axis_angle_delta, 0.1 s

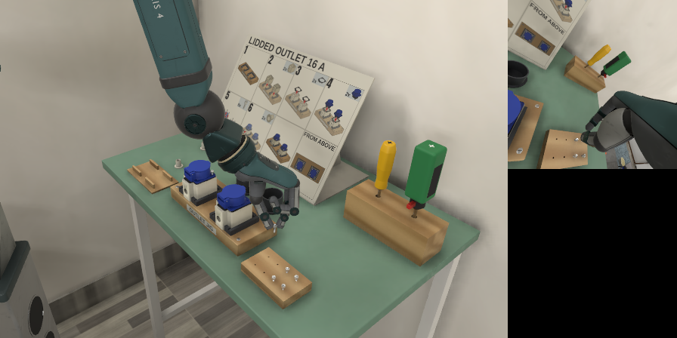R -43 -541 113, -15 -2 -99, -1 -100 2, 0, tips 15 37 124, 16 56 126, 7 44 72. Base. Camera -639 -424 608, 84 -11 -54, -13 -99 1

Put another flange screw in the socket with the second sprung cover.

position: 3.8 2.6 2.5; rotation: -0.10 0.49 0.87 12.7; gripper: 0.1; thumb: 0.0 0.1 0.0; index: 0.0 -0.2 -0.1; middle: 0.0 0.0 0.0
base: 0.0 0.0 0.0
